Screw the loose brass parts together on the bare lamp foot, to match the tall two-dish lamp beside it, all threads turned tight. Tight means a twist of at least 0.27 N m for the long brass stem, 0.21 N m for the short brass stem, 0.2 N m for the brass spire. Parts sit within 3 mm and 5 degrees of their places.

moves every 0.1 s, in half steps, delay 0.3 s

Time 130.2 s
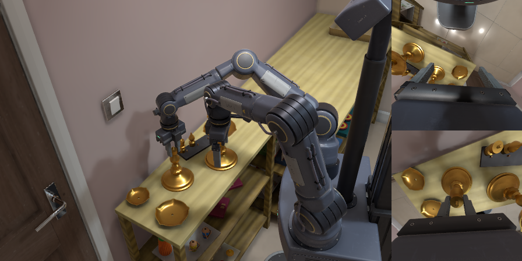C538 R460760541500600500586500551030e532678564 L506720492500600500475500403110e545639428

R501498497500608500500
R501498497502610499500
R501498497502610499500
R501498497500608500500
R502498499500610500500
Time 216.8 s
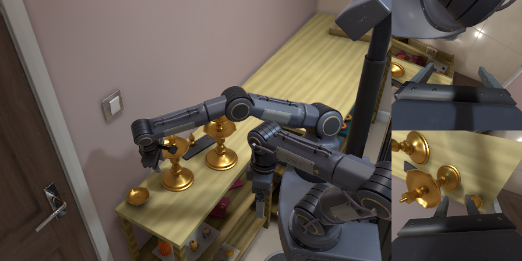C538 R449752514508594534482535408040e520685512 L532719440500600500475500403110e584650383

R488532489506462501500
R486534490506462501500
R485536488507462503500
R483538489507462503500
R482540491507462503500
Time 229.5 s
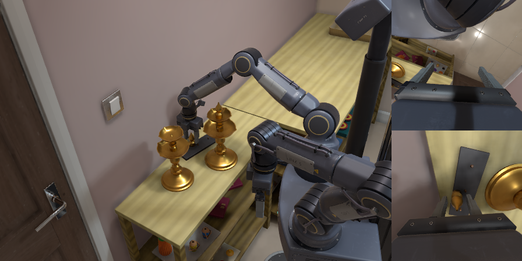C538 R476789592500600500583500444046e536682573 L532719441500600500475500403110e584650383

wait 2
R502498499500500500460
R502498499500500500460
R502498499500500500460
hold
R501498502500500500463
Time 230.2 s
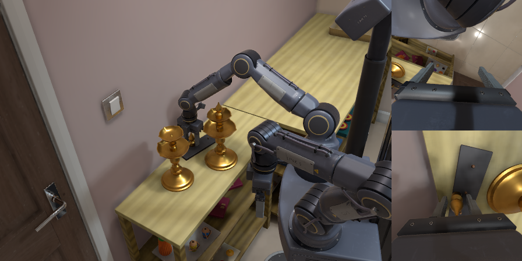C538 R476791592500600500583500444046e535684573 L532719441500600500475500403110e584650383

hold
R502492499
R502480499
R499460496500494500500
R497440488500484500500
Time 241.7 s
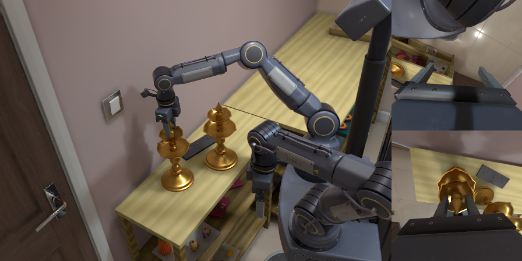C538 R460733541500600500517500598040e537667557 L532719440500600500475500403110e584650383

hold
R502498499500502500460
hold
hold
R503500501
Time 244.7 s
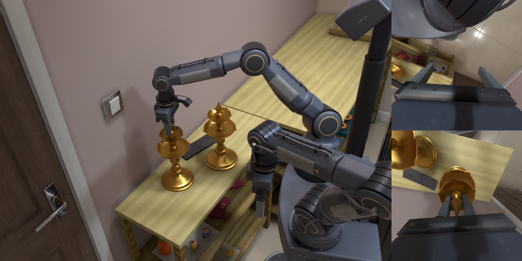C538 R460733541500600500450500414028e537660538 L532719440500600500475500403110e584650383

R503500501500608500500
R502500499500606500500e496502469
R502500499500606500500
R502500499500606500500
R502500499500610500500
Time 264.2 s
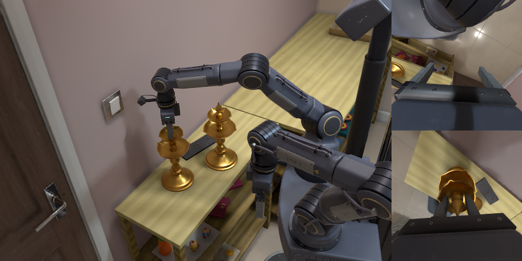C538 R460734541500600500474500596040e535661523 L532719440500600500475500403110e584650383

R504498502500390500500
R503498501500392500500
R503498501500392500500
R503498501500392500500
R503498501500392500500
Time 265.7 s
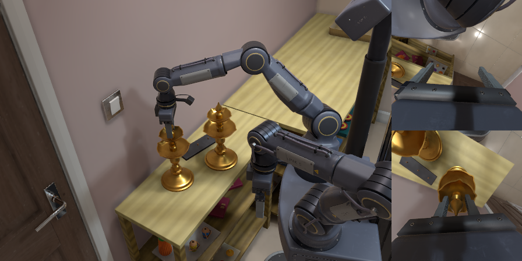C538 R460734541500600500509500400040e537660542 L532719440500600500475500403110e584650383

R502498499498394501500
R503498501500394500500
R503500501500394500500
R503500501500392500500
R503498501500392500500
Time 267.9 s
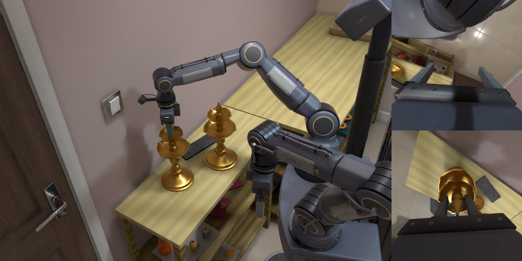C538 R460734541500600500499500600040e536668558 L532719440500600500475500403110e584650383

R503500498498524501500
R503500498498566501500
R503500498500594500500
R503500498500604500500
R503500498500608500500
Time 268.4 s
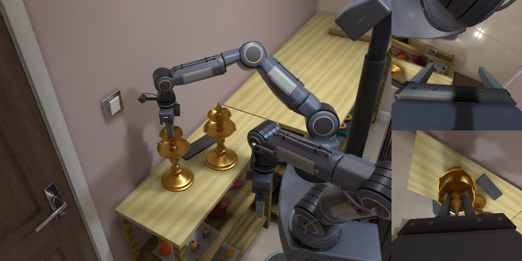C538 R460734541500600500521500598028e537667557 L532719441500600500475500403110e584650383

R503500498500606500500
R502500496500608500500
R501500497500610500500
R501500497501606502500
R502500499501608502500
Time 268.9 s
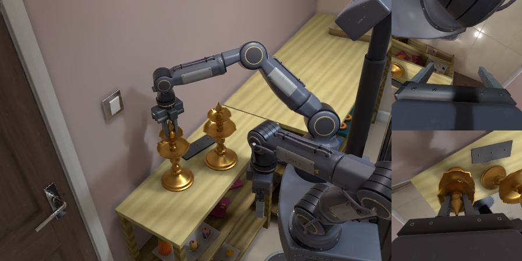C538 R460734541500600500592500539028e537664553 L532719441500600500475500403110e584650383

R502500499500608500500
R502500499500610500500
R502500499500608500500
R502500499500608500500
R502500499502604499500
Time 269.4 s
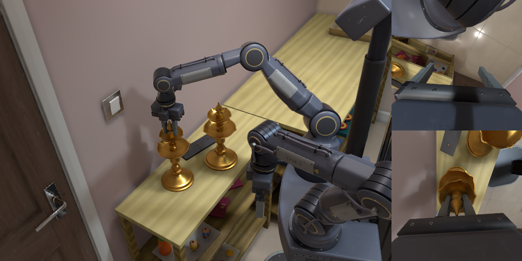C538 R460734541500600500584500445028e537662548 L532719440500600500475500403110e584650383

R502500499502606499500
R502500499502608499500
R502500499502606499500
R502500499500606500500e496498469
R502500499500606500500
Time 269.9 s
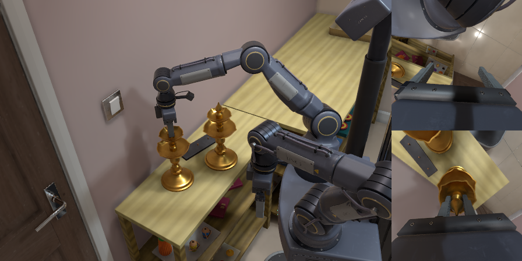C538 R460734541500600500500500400028e537660542 L532719440500600500475500403110e584650383

R502500499500606500500
R503502501499608498500
R503504501499606498500
R503504501499606498500
R502506499499608498500
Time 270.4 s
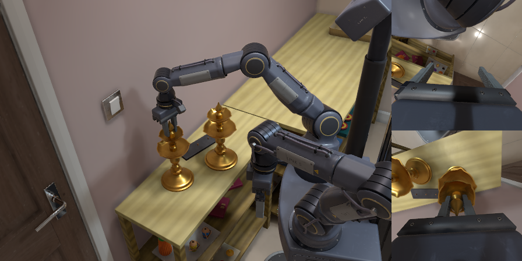C538 R460734541500600500423500436028e537660536 L532719440500600500475500403110e584651383

R503508498499606498500
R503510498499606498500
R503512498499606498500
R503512498499606498500
R503514498500606500500
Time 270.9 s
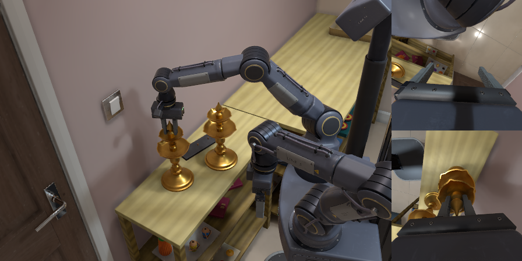C538 R460734541500600500404500528028e536660530 L532719440500600500475500403110e584650383

R503516498500584500500
R503516498498542501500
hold
hold
R503508498498502501528
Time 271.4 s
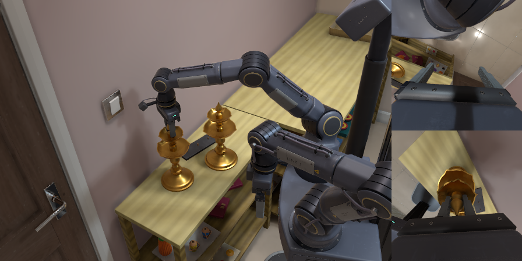C538 R460735541500600500459500591028e535661524 L532719440500600500475500403110e584650383

R503502498
R503500498
R504498499
R511490505
R517482508500500500500
R530470513
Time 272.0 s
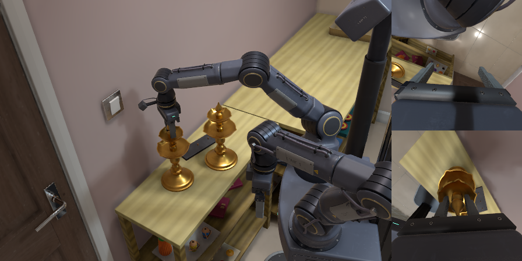C538 R460735541500600500460500592052e536661524 L532719440500600500475500403110e584651383

R544456519
R560448522
R575446522
R583456517
R587466512
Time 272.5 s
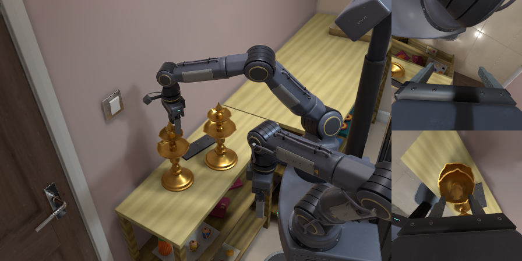C538 R468727544500600500460500592056e545653526 L532719440500600500475500403110e584651383

R583472510
R572476507
R549484506
R531490503
R516494502
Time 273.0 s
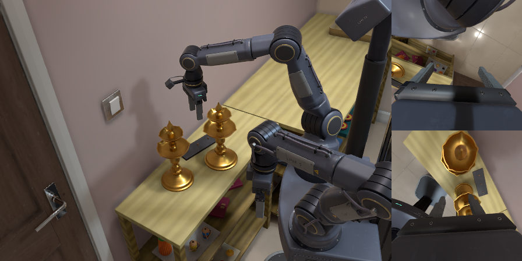C538 R489717548499600500460500592056e565641529 L532719440500600500475500403110e584651383

hold
hold
hold
R503500501
hold
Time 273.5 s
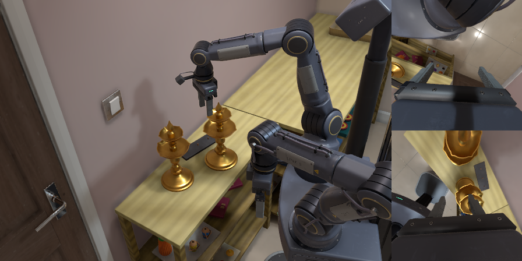C538 R494716548500600500460500592056e569639531 L532719440500600500475500403110e584651383

hold
hold
hold
hold
hold
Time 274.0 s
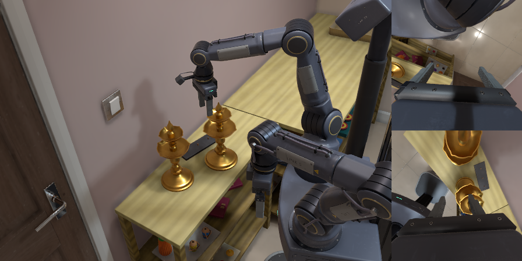C538 R494716548500600500460500592056e569640531 L532719440500600500475500403110e584651383

hold
hold
hold
hold
hold
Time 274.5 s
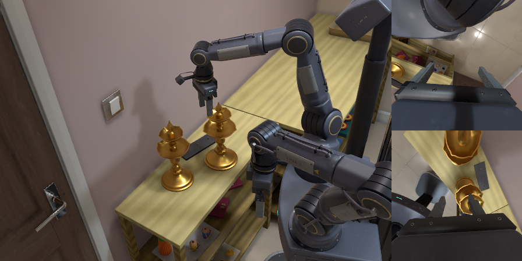C538 R494716548500600500460500592056e569640531 L532719440500600500475500403110e584651383

done
